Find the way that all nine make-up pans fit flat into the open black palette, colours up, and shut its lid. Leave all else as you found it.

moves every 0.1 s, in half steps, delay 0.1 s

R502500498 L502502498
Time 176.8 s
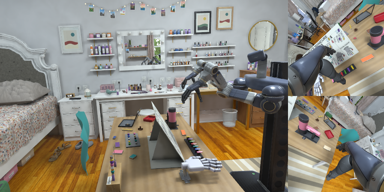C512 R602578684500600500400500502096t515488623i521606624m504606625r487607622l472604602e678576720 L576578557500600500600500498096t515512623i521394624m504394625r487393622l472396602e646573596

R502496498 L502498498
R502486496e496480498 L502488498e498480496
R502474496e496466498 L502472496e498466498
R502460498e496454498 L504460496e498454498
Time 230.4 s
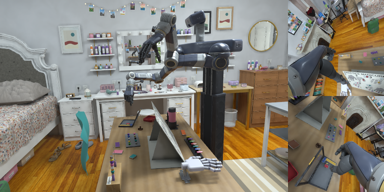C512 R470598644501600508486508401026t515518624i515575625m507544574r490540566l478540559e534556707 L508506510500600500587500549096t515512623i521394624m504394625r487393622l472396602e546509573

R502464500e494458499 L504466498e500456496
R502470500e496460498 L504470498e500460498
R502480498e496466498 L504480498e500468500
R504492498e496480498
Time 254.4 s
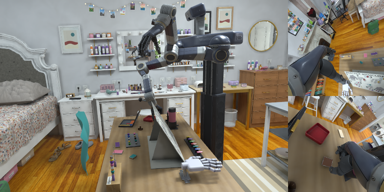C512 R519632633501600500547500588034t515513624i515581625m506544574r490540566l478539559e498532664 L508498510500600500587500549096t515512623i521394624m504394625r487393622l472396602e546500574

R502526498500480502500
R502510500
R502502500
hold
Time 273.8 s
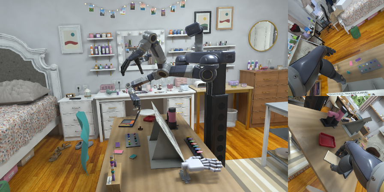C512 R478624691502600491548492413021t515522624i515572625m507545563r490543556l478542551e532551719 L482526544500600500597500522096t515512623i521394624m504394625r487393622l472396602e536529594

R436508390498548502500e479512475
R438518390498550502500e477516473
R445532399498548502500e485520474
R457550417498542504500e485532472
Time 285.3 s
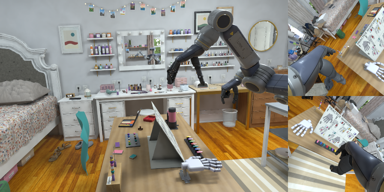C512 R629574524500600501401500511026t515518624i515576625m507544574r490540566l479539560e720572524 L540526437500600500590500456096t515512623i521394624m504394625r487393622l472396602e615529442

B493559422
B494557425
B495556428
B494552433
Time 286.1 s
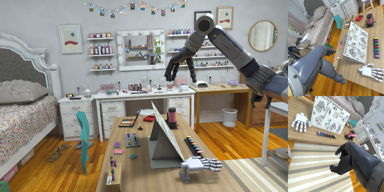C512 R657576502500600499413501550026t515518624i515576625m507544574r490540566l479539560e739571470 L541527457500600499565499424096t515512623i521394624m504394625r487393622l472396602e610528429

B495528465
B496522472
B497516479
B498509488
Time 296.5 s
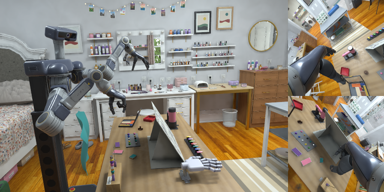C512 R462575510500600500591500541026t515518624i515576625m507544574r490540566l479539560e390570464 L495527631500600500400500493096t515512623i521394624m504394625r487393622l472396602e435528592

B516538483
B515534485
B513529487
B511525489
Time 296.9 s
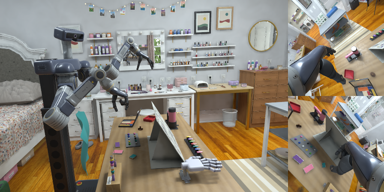C512 R464575521500600500593500536026t515518624i515576625m507544574r490540566l479539560e390570475 L502527639500600500400500497096t515512623i521394624m504394625r487393622l472396602e439528601

B509521490
B507516492
B505511495
B503506497
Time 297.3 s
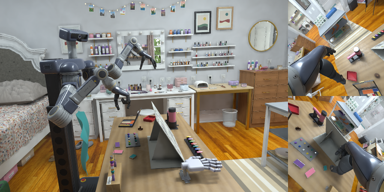C512 R466575527500600500594500534026t515518624i515576625m507544574r490540566l479539560e390570484 L508527645500600500400500500096t515512623i521394624m504394625r487393622l472396602e444528608

hold
hold
hold
hold
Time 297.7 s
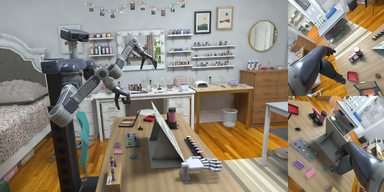C512 R466575528500600500594500533026t515518624i515576625m507544574r490540566l479539560e390570485 L509527645500600500400500501096t515512623i521394624m504394625r487393622l472396602e444528609

hold
R493516511500502500500
R486536516
R479558522500504500500
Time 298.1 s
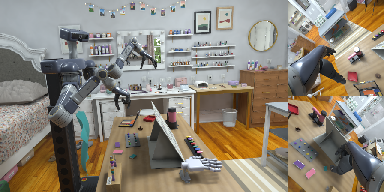C512 R466576528500600500595500533026t515518624i515576625m507544574r490540566l479539560e390572485 L509527645500600500400500501096t515512623i521394624m504394625r487393622l472396602e444528609

R474578529498508500500
R470592537500508500500e443568554
R467596540500508500500e432568565
R469588539498508498500e432558569
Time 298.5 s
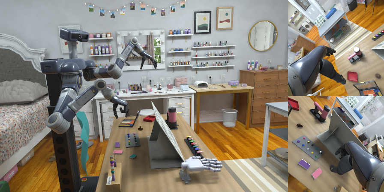C512 R461593534499600500596501528026t515518624i515576625m507544574r490540566l479539560e380585494 L509526645500600500400500501096t515512623i521394624m504394625r487393622l472396602e444528609

R474578535498506498500e437538557
R476576531500506500500e443472487
R474580531500506500500e460418431
R470584531500506500500e480418433
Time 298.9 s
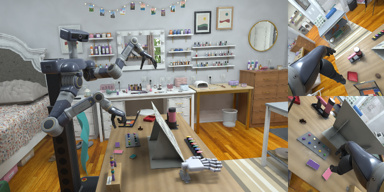C512 R456611542500600500597500523026t515518624i515576625m507544574r490540566l479539560e366590503 L509527645500600500400500501096t515512623i521394624m504394625r487393622l472396602e444528609

R470582531502506500500e494450465
R472580531500506500500e502478484
R481566524500506500500e509492491
R488546515e513496491
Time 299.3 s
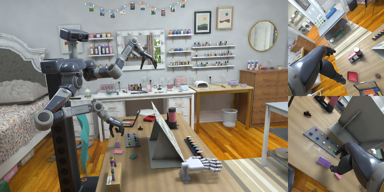C512 R450632549500600500598500518026t515518624i515576625m507544574r490540566l479539560e364578493 L509527645500600500400500501096t515512623i521394624m504394625r487393622l472396602e444528609

R493526505500502500500e511496493
hold
hold
hold
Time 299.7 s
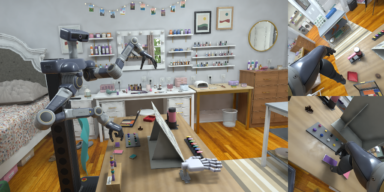C512 R449636550500600500599500516026t515518624i515576625m507544574r490540566l479539560e365577492 L509527645500600500400500501096t515512623i521394624m504394625r487393622l472396602e444528609

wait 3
R498498502
R498496502
hold
hold
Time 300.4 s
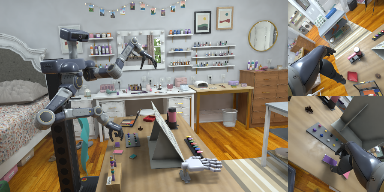C512 R449636550500600500599500516026t515518624i515576625m507544574r490540566l479539560e365577492 L509527645500600500400500501096t515512623i521394624m504394625r487393622l472396602e444528609

hold
R500510502
R502522502e515500496
R502528504e523494489
R500528502e526490487
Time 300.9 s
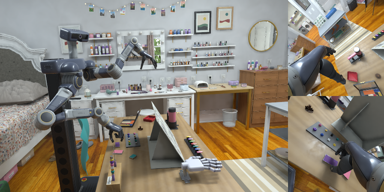C512 R449639550500600500599500516026t515518624i515576625m507544574r490540566l479539560e367577491 L509527645500600500400500501096t515512623i521394624m504394625r487393622l472396602e444528609

R498522502e519492490
R498516502e515494492
Re509498495
hold
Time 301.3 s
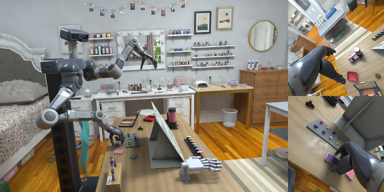C512 R449644550500600500599500516026t515518624i515576625m507544574r490540566l479539560e370576490 L509527645500600500400500501096t515512623i521394624m504394625r487393622l472396602e444528609

R498498502
hold
Rt500504500i500496500
R498502502t500512500i500488500
Ri500488500e513494493
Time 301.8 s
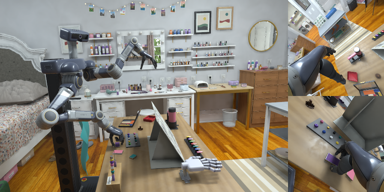C512 R449644550500600500599500516025t515519624i515575625m507544574r490540566l479539560e370576489 L509527645500600500400500501096t515512623i521394624m504394625r487393622l472396602e444528609

R498502500t500503499i500497499m500500499l500500499
Rt501506498i501494498m500500497r500500498l501500498
Rt501507498i501493498r500500497l501500497
Rm500500497r500500497
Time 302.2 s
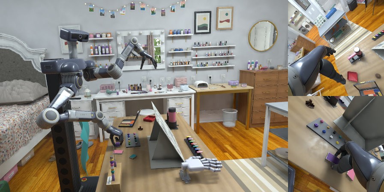C512 R449644550500600500599500516015t515526624i515568625m507544573r490540565l479539559e372575488 L509527645500600500400500501096t515512623i521394624m504394625r487393622l472396602e444528610

Rm500500497r500500497l501500497
Rt501507499i501492499m500500497r500500497
R498496502500498500500m500500497r500500497l500500498
R498478504500496500500i501492498m500500497r500500497l500500498e522478484
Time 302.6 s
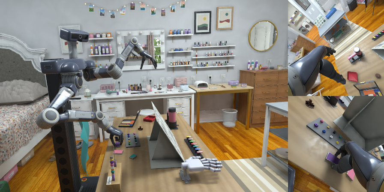C512 R449644550500600500599500516014t515527624i515567625m507544569r490540561l479539555e372574488 L509527645500600500400500501096t515512623i521394624m504394625r487393622l472396602e444528609

R497460512500494500500t500508498i501492498m500500497l500501498e539464476
R491452541502486500500e546474481
R483454573502476502500m500500497r500501498l500501498
R477468598502472502500
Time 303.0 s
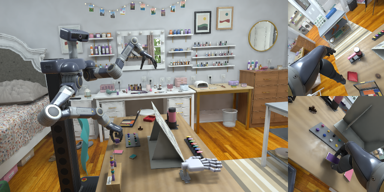C512 R449637554500600501597500522014t515527624i515566625m507544566r490540559l479540553e378569485 L509526645500600500400500501096t515512623i521394624m504394625r487393622l472396602e444528609

R473484612504470500500
R472494618504468500500m500501499r499501499l500501499
R474498618504466502500
R478498618504468502500
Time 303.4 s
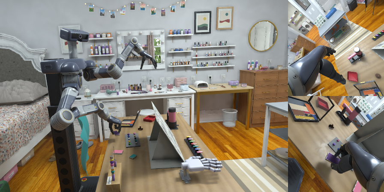C512 R444633577499600503590500544014t515527624i515566625m507544563r490541557l478541551e392578490 L509527645500600500400500501096t515512623i521394624m504394625r487393622l472396602e444528609

R484498619504468502500r500502499l500501500
R492500620504468502500
R500500619504468500500
R510498620504468500500
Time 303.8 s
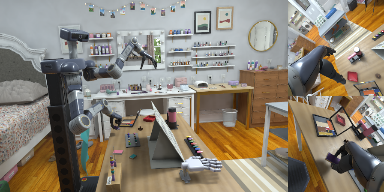C512 R441633606495600504574501567014t515527624i515566625m507545563r490543556l478542551e411595512 L509527645500600500400500501096t515512623i521394624m504394625r487393622l472396602e444528609

R521500617504468502500
R531500614504468502500
R539500611504468500500
R550498610504468500500
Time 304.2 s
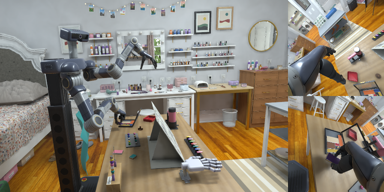C512 R445634628491600504558502581014t515527624i515566625m507545563r490543556l478542551e421598529 L509527645500600500400500501096t515512623i521394624m504394625r487393622l472396602e444528609

R556496609506468503500
R560496608506468503500
R560498606504470500500 L496498500
R555502597504474500500
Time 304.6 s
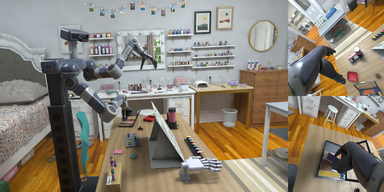C512 R457634654487599502533502594014t515527624i515566625m507545563r490543556l478542551e443585555 L509527645500600500400500501096t515512623i521394624m504394625r487393622l472396602e444528609

R547508580506476501500
R532516552506482501500
R521520527504490498500
R513514510502496498500
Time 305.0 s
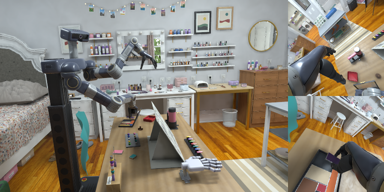C512 R465638670484599501517501599014t515527624i515566625m507545563r490543556l478542551e444579571 L509527646500600500400500501096t515512623i521394624m504394625r487393622l472396602e444528609

hold
hold
hold
hold
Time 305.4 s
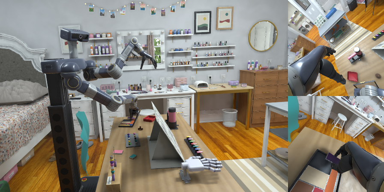C512 R466639670485599502516500599014t515527624i515566625m507545563r490543556l478542551e444579572 L509527645500600500400500501096t515512623i521394624m504394625r487393622l472396602e444528609

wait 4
R498498498
hold
R498498498
hold
hold
R495502495499502492500
